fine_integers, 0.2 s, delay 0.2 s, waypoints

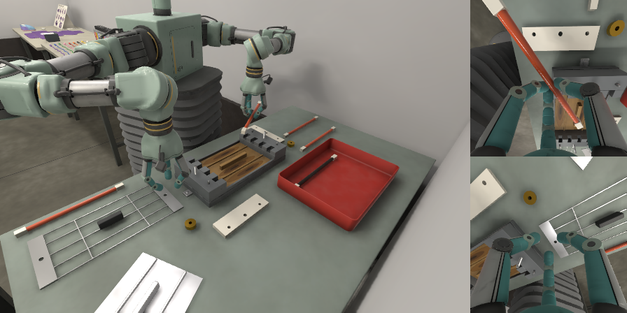R 325 -453 112, 0 0 -100, -99 -11 0, 32, tips 0 -24 147, 21 12 147, -21 12 146. L 379 8 113, -1 -1 -100, 100 10 -1, 5, tips 0 18 146, 5 -4 145, -6 -4 145. Base. Camera 653 -819 525, -31 76 -58, 92 39 3
32497,-45258,11177,-23374,20959,46,3234,0,-2422,14668,2081,1221,14671,-2074,1239,14621,37854,782,11320,21105,23269,-126,549,0,1801,14637,470,-448,14535,-638,-438,14451,0,0,0

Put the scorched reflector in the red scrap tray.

32495,-45324,11175,-23334,20930,-91,3408,0,-2460,14716,2072,1243,14588,-2089,1236,14616,37897,802,11381,21115,23298,3,247,0,150,13837,-1170,660,13266,903,520,13356,-29,9,1764
